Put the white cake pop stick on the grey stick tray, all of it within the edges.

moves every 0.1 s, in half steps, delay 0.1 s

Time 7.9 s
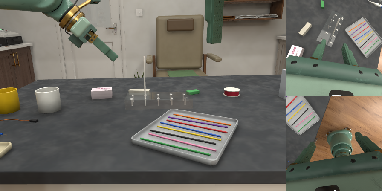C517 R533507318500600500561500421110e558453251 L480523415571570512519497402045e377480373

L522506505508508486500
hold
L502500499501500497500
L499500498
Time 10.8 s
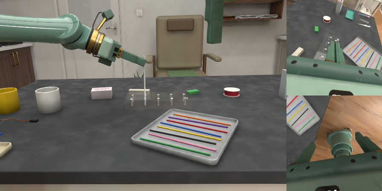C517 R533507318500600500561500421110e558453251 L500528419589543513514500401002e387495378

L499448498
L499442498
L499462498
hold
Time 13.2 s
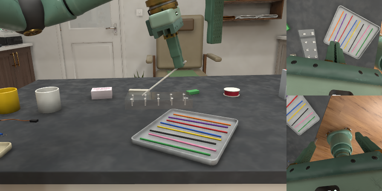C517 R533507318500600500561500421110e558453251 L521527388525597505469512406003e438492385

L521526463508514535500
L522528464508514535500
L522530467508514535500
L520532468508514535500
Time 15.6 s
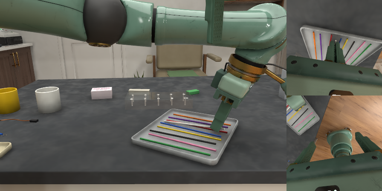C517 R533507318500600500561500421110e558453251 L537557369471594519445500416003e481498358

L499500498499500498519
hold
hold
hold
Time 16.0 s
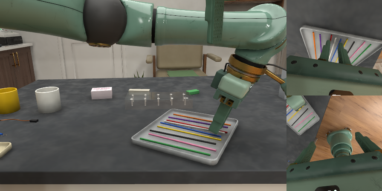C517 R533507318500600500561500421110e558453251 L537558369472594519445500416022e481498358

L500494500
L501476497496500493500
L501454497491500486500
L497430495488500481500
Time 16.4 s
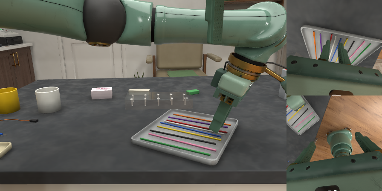C517 R533507318500600500561500421110e558453251 L537556369473595518445500416022e480497359

L494416490486500478500
L489410486485500476500
L482414483483500477500
L478426483484500479500
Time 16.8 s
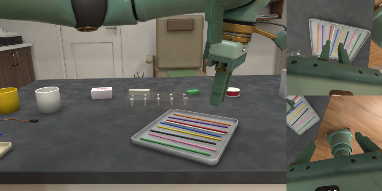C517 R533507318500600500561500421110e558453251 L536540367489599509445501416022e471490369

L479444485488500484500
L485470491493500493500
hold
hold
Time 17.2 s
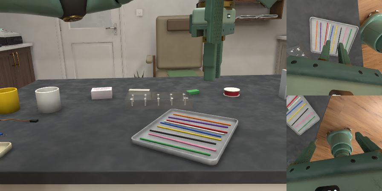C517 R532507318500600500561500421110e558453251 L533528364500600501445501416022e462486376

hold
hold
L499498498
hold
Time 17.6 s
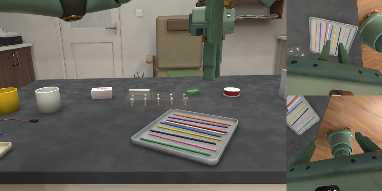C517 R533507318500600500561500421110e558453251 L533528364500600500445500416022e462486376

hold
hold
hold
hold
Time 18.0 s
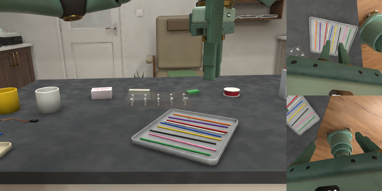C517 R533507318500600500561500421110e558453251 L533528364500600500445500416022e462486376

hold
hold
hold
hold
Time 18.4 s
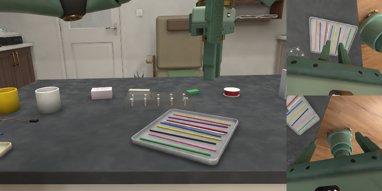C517 R533507318500600500561500421110e558453251 L533528364500600500445500416022e462486376

done
